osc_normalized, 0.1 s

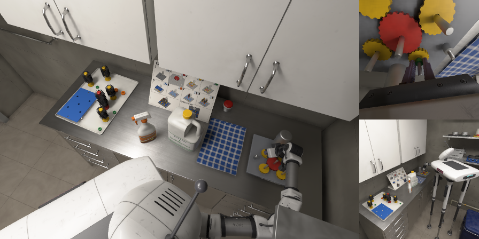R 871 35 55, 15 33 -93, -92 40 0, 20. Base. Camera 173 -56 1124, 31 43 -85, 84 -55 3

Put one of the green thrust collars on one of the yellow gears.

[0.002, -0.002, -0.006, 0.000, 0.000, 0.000, 0.82, 0.000, 0.000, 0.000]
